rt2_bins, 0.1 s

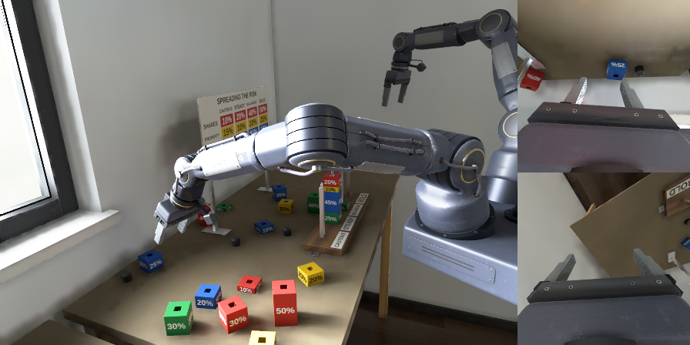R 578 -329 325, 17 2 -98, -11 99 0, 110. L 504 657 101, 53 17 -83, -31 95 0, 63. Base. Camera -318 910 493, 80 -52 -29, -56 -83 -6

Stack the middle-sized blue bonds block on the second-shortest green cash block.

0 128 128 128 128 128 128 0 131 140 125 129 127 126 109 128 128 128
